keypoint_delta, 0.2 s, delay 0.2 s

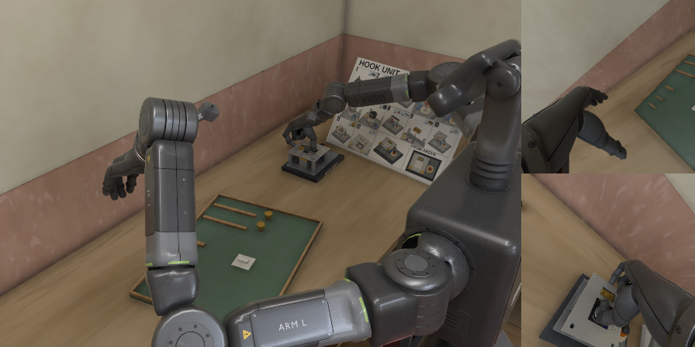R 115 784 1330, 1 100 0, -82 1 58, 21, tips 17 21 107, 17 70 108, 6 45 63, -10 43 56, -22 42 51. L -208 519 705, 0 100 0, 78 0 -63, 96, tips 15 12 123, 21 -106 124, 4 -106 125, -13 -107 122, -28 -104 102. Base. Camera 845, -1 55 84, 100 1 0

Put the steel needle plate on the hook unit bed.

R498491501488499509514499491t500517493i503485494m500500499r500500500l501500501 L499500501 B500500500
